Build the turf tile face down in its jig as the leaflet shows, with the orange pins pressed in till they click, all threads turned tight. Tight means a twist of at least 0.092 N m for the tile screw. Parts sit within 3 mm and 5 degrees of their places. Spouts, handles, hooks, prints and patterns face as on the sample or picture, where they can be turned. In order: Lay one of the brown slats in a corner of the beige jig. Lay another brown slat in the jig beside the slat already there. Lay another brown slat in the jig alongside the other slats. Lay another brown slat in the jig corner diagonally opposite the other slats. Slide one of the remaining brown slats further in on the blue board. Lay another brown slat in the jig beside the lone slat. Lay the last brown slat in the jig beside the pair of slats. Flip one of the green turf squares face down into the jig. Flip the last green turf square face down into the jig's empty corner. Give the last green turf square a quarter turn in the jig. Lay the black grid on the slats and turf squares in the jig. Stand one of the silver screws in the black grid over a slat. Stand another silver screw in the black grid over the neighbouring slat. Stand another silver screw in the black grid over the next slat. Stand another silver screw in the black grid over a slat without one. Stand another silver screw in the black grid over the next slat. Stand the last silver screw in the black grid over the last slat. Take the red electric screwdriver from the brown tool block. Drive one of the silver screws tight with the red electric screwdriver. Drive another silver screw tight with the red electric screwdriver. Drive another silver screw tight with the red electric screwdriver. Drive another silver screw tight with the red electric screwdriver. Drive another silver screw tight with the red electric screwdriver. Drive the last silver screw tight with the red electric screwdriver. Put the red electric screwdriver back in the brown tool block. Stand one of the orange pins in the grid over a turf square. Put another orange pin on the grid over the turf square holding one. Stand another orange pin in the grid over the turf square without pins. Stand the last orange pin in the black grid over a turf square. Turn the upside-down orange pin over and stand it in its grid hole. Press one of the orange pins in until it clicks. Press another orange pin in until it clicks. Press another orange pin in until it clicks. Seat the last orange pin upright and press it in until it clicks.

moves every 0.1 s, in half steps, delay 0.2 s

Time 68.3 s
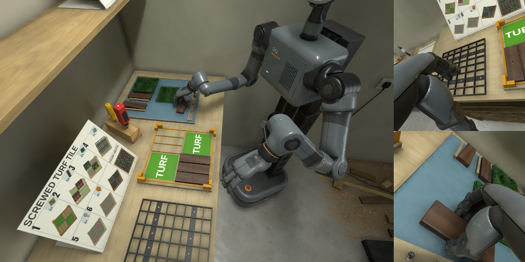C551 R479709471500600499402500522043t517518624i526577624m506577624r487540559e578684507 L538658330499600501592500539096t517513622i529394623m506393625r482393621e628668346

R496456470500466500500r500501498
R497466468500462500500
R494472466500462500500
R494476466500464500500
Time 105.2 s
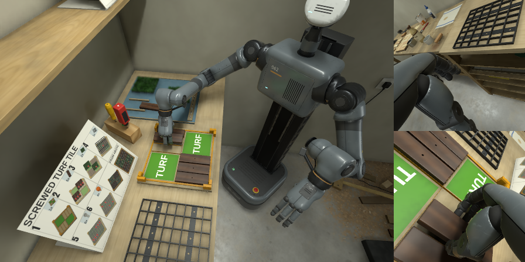C551 R468704405502598521490521403043t516518623i526577624m506577624r487542556e514672489 L578673311499600501577500564096t517513622i529394623m506393625r482393621e660683353

R502512501
R502510501
hold
hold
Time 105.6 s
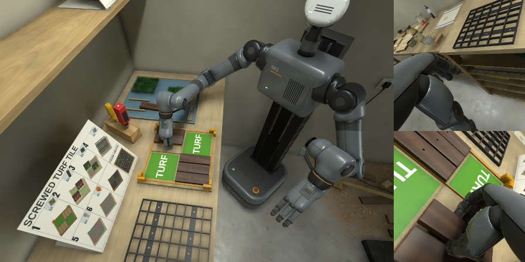C551 R468707404502598521490521403043t516518623i526577624m506577624r487542556e515672490 L578673311499600501577500564096t517513622i529394623m506393625r482393621e660683353

hold
Rt501507499i500497500m500496499
R500500500t500501500i500500501m500499500
Rt500499500i500501500m500501500
Rt500499500i500502500m500502500
Rt500498500i500502499m500503500
Rt500498500i500503500m500503500
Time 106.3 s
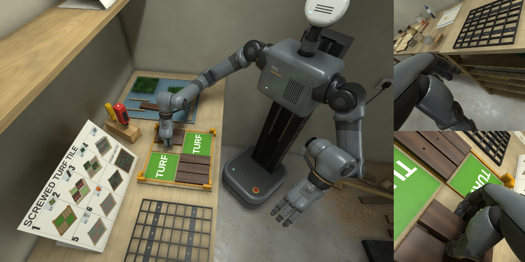C551 R468708404502598521490521403046t516516623i526578625m506578624r487542556e515673490 L578673311499600500577500564096t517513622i529394623m506393625r482393621e660683354

Rt500495500i500503500m500503500r500499503
Rr500499505
Rm500502500r500498508
Rt501499500i500501500r500499506
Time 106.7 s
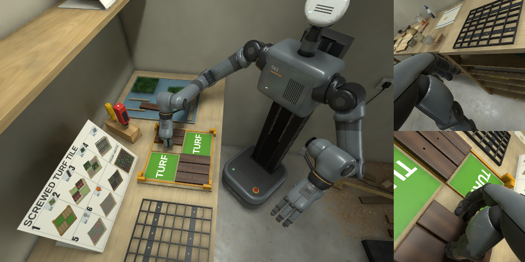C551 R468708404502598521490521403052t516513623i527581625m506581624r487542558e515673490 L578673311499600501577500564096t517513622i529394623m506393625r482393621e660683354

Rr500500505
R500498500r500500503
R500496500
hold
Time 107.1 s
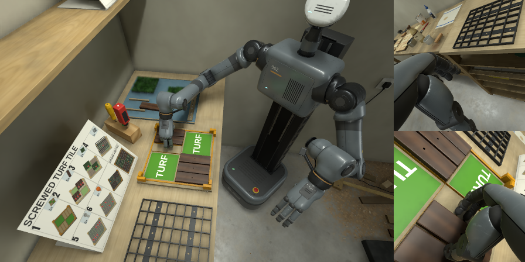C551 R468708404502598521490521403055t517511623i527582625m506583624r487540565e515673489 L578673311499600500577500564096t517513622i529394623m506393625r482393621e660683354

R502496501
R502498501
hold
hold
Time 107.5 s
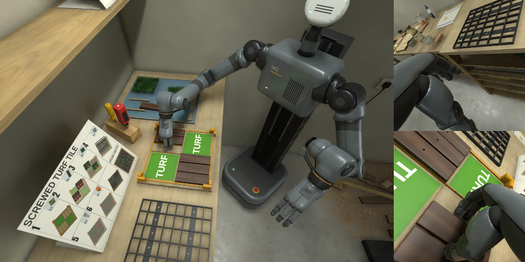C551 R468707404502598521490521403055t517511623i527582625m506583624r487540566e515673490 L578673311499600501577500564096t517513622i529394623m506393625r482393621e660683354

R500486500
R497468505
R483456529497500501500
R470454556493502500500
R459464578493504500500
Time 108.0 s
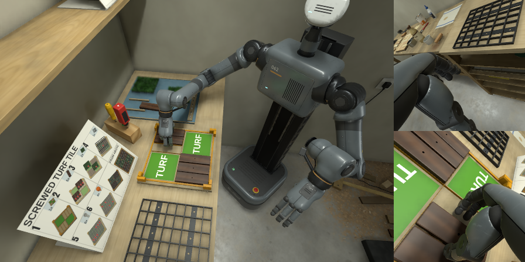C551 R468704405502598521490521403055t517511623i527582625m506583624r487540566e514672490 L578673311499600501577500564096t517513622i529394623m506393625r482393621e660683354

R452480590493504500500
R450492594493504500500
R451498592493502500500
R451500592493502500500
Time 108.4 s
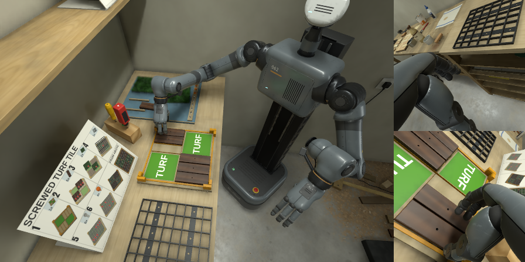C551 R459696420502599516487516402055t517511623i527582625m506583624r487540566e515669500 L579673311499600501577500564096t517513622i529394623m506393625r482393621e660683354

R451500592493504500500
R451500592493504500500
R451500592493504500500
R451502592493504500500
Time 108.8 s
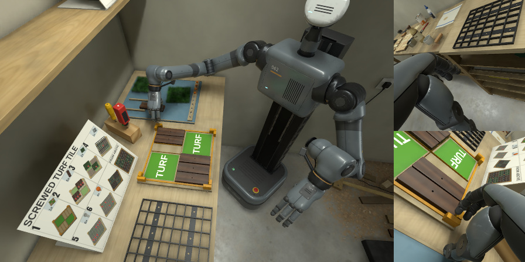C551 R449696440502599510485510402055t517511623i527582625m506583624r487540566e518667509 L578673311499600501577500564096t517513622i529394623m506393625r482393621e660683354

R451506592493504500500
R453514586493502500500
R459522575495502501500
R476530546496502502500
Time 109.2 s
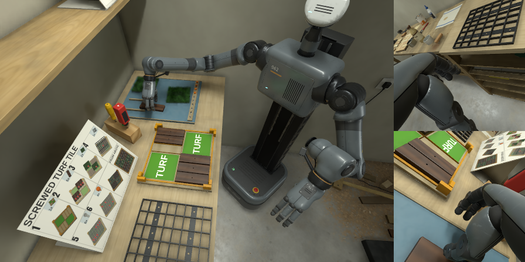C551 R438697460502600504482504402055t517511623i527582625m506583624r487540566e518664514 L578673311499600501577500564096t517513622i529394623m506393625r482393621e660683354

R492530518
R500520504
hold
hold
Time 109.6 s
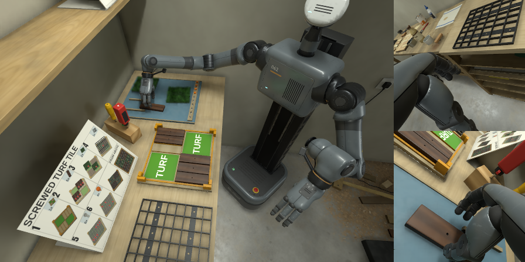C551 R432703471501600501481501402055t517511623i527582625m506583624r487540566e518663514 L578673311499600500577500564096t517513622i529394623m506393625r482393621e660683354

hold
R501510498
R501518498
R500526500
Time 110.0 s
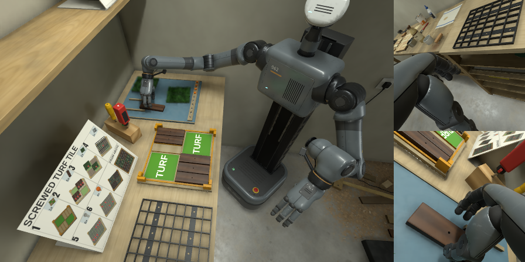C551 R432704471501600501481501402055t517511623i527582625m506583624r487540566e518664514 L578673311499600500577500564096t517513622i529394623m506393625r482393621e660683354

R500528500
R500524500
R500518500
R500510500
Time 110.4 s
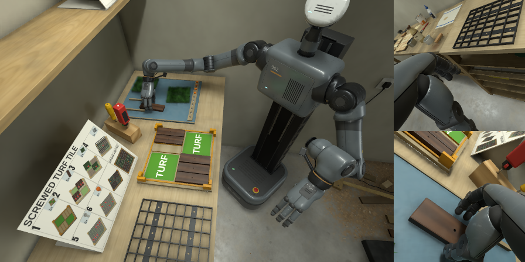C551 R432710471501600501481501402055t517511623i527582625m506583624r487540566e519665513 L578673311499600500577500564096t517513622i529394623m506393625r482393621e660683354

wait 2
Rt500503500i500497500m500498500
Rt500509500i499492500m500492500
Rt500512500i499488500m500488500
Rt500502500i500499500m500499500
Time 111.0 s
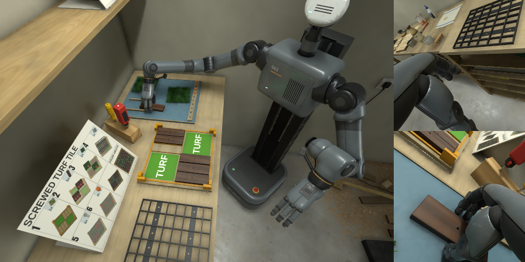C551 R432711471501600501481501402054t517511623i527582625m506582624r487540566e519666513 L578673311499600500577500564096t517513622i529394623m506393625r482393621e660683354

Rt500504500i500500499m500501500r500500499
Rt501511498i500498499m500499499r500500497
Rt501513498i500495499m500496498
Rt501511499m500495499r500500497
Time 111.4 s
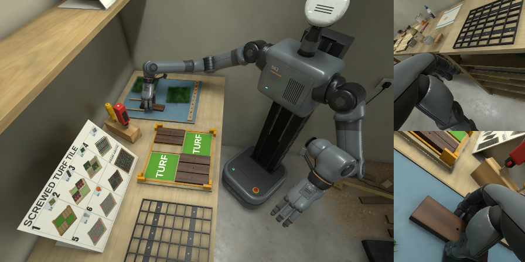C551 R432711471501600501481501402046t517515624i526577625m506578625r487540566e519666513 L578673311499600500577500564096t517513622i529394623m506393625r482393621e660683354

Rt501512498i499491499m500493498r500500497
Rm500493499r500500497
Rm500493499r500500497
R500496500
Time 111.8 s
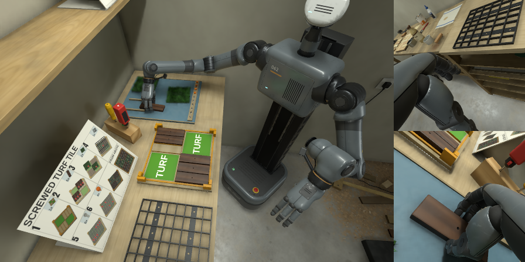C551 R432711471501600501481501402043t517518623i526577624m506577624r487540562e519666513 L578673311499600500577500564096t517513622i529394623m506393625r482393621e660683353

R501484498t501513498i499493499r500501497
R501466494
R510444475503500499500
R518430453505498499500r500501499
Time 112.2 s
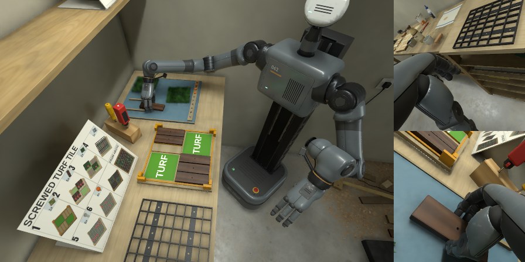C551 R432709471501600501481501402043t517517623i526576624m506577624r487541559e519666513 L578673311499600500577500564096t517513622i529394623m506393625r482393621e660683353

R527436433505498499500
R533452415505498499500
R536476405508496498500r500501499
R537490404508496498500
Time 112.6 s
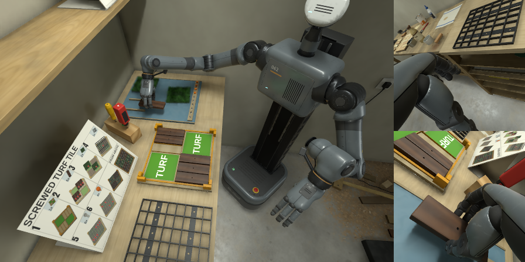C551 R437696459502600505482505402043t517517623i526576624m506577624r487542557e517664513 L578673311499600500577500564096t517513622i529394623m506393625r482393621e660683353

R538498402505498499500
R539498400505498499500
R539498400507498500500
R539498400507496500500
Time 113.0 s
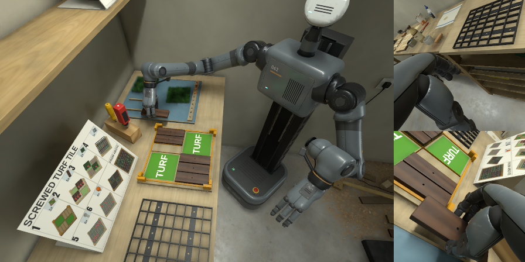C551 R445694438503599510484510402043t517517623i526576624m506577624r486543557e515665507 L578673311499600500577500564096t517513622i529394623m506393625r482393621e660683353

R538500402505496499500
R538500402505498499500
R540502403505498499500
R540506403506498501500
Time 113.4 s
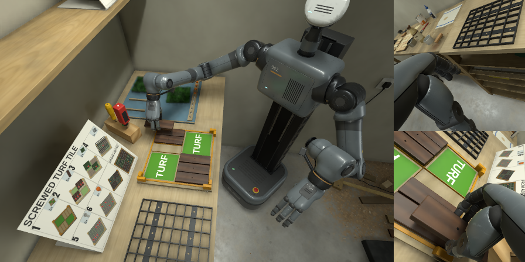C551 R453694417503599516487516402043t517517623i526576624m506577624r486543556e511666496 L578673311499600500577500564096t517513622i529394623m506393625r482393621e660683353

R536518410506498501500
R532530421504498500500
R519536451503498499500
R507534481
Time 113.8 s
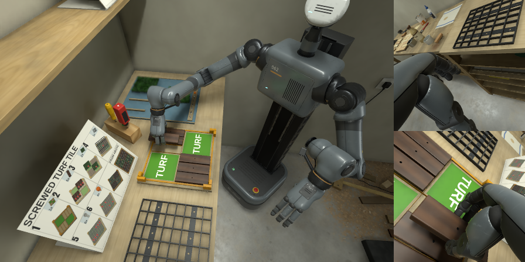C551 R461697397503598521488521403043t517517623i526576624m506577624r486543556e509666482 L579673311499600500577500564096t517513622i529394623m506393625r482393621e660683353

R500520500
hold
hold
R501498498
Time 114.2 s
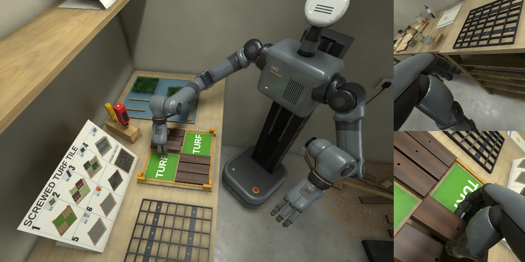C551 R463703392503598522489522403043t517517623i526576624m506577624r486543556e510667477 L578673311499600500577500564096t517513622i529394623m506393625r482393621e660683354

R501500498
R501508498
R500518500498500499500
R500520500
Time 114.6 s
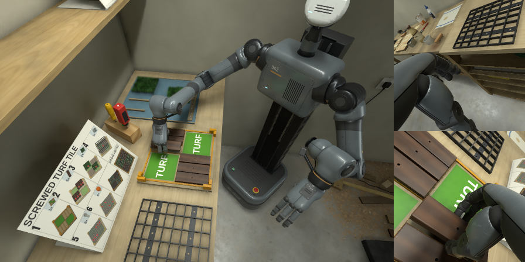C551 R463703392503598522489522403043t517517623i526576624m506577624r486543556e510667477 L578673311499600501577500564096t517513622i529394623m506393625r482393621e660683353

R500518500
R500512500
R500508500
hold
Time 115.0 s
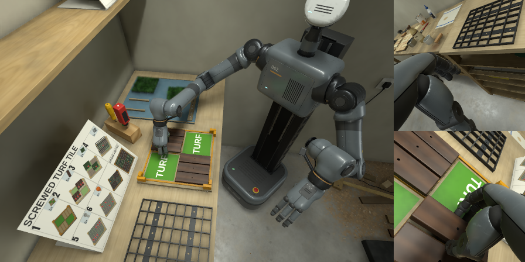C551 R463707392503598521489521403043t517517623i526576624m506577624r486543556e511668477 L578673311499600501577500564096t517513622i529394623m506393625r482393621e660683353

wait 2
R500500500t501507499i500497500m500497499
Rt499500500i500499500m500499500
Rt500499500i500501500m500501500
Rt500498500i500502500m500502500
Rt500498500i500503500m500503500
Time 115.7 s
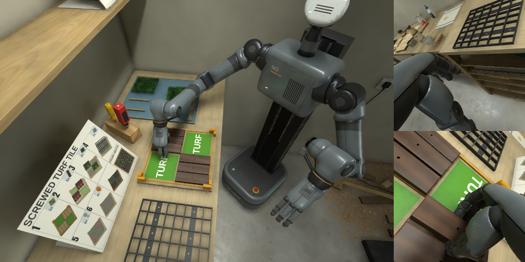C551 R463708392503598521489521403044t517517623i526577624m506577624r486543556e512669477 L578673311499600501577500564096t517513622i529394623m506393625r482393621e660683354

Rt500498500i500503500m500503500
Rt500496500i500503500m500504500r500499503
Ri500503500r500498506
Rr500497507
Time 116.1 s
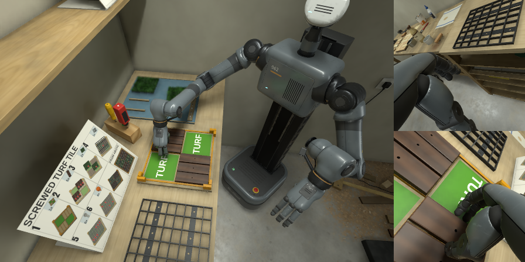C551 R463708392503598521489521403049t517514624i527580624m506580624r486543556e512669477 L578673311499600501577500564096t517513622i529394623m506393625r482393621e660683354

Rr500499506
Rr500500504
R500498500r500500503
R500496500r500500502
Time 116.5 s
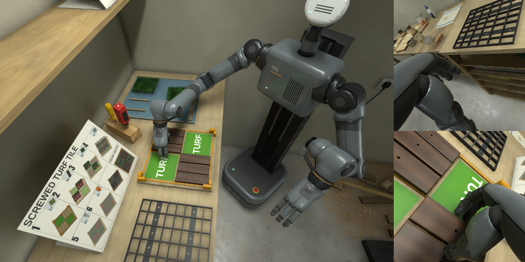C551 R463708392503598521489521403055t517511623i527582624m506583624r487540563e512669477 L578673311499600500577500564096t517513622i529394623m506393625r482393621e660683354

R500496500
R500496500
hold
hold
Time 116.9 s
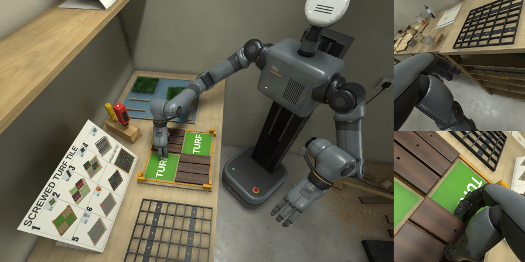C551 R463707392503598521489521403055t517511623i527582624m506583624r487540566e511669477 L578673311499600501577500564096t517513622i529394623m506393625r482393621e660683354

hold
R500482500
R502464497
R519452474
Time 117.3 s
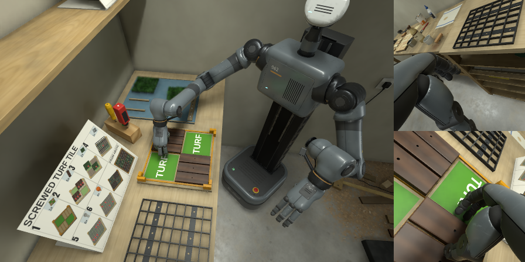C551 R463707392503598521489521403055t517511623i527582624m506583624r487540567e511668477 L578673311499600500577500564096t517513622i529394623m506393625r482393621e660683354

R539450449
R554456427
R560468417
R562476413
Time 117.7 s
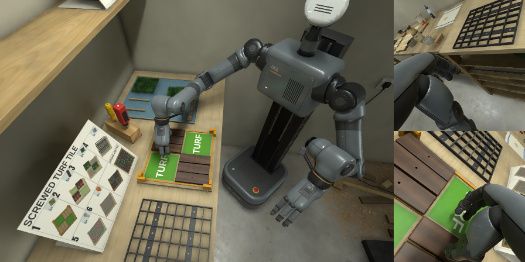C551 R468696385503598521489521403055t517511623i527582624m506583624r487540567e510666474 L578673311499600500577500564096t517513622i529394623m506393625r482393621e660683353

R562476413
R563476414
R563476414
R563476414
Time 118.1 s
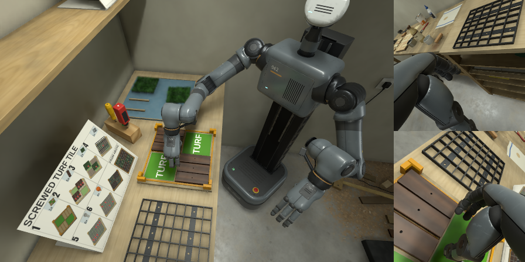C551 R482691366503598521489521403055t517511623i527582624m506583624r487540567e511664460 L578673311499600500577500564096t517513622i529394623m506393625r482393621e660683353

R560476419
R544482440
R527488460
R513494482
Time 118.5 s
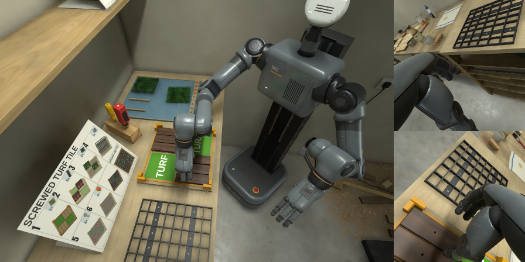C551 R495686348503598521489522403055t517511623i527582624m506583624r487540567e515659445 L579673311499600500577500564096t517513622i529394623m506393625r482393621e660683353

hold
R498500503
hold
R500500500
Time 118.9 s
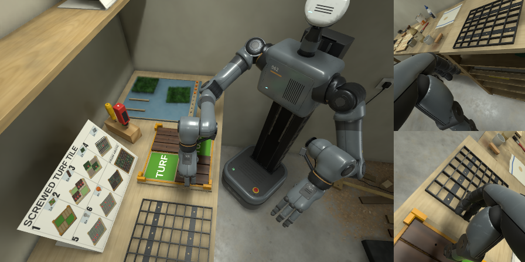C551 R497685344503598521489521403055t517511623i527582624m506583624r487540567e517657441 L578673311499600500577500564096t517513622i529394623m506393625r482393621e660683354

hold
B500500503
B501500515
B502500532
R504500498 L504500498 B503500550
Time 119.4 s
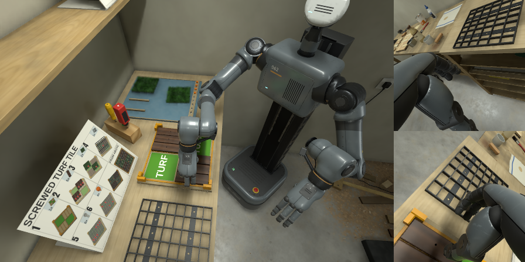C551 R498685344503598521490521403055t517511623i527582624m506583624r487540567e517657441 L579673311499600500576500565096t517513622i529394623m506393625r482393621e660683354

B503500561
R505500496 L506502497 B504500568
R503498499 B504500570
B504500568
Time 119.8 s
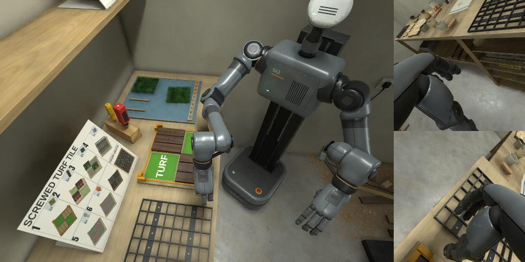C551 R515685325500598521504521402055t517511623i527582624m506583624r487540567e518657427 L600673304499600500566500575096t517513622i529394623m506393625r482393621e672683359

B503500561
B503500551
L499498502 B502500537
R496500502 L496498502 B501500520
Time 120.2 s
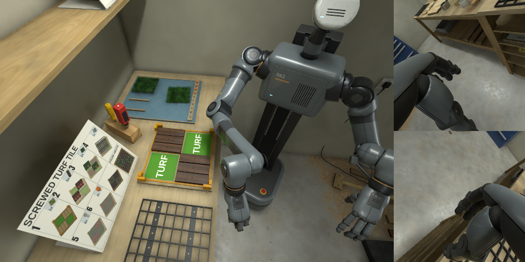C551 R540685305495598521523521405055t517511623i527582624m506583624r487540567e524657405 L628674302499600500550500587096t517513622i529394623m506393625r482393621e688684369

L495498501 B501500504
R494500503 L495498501 B501500493
L496500500 B500500485
B500500477
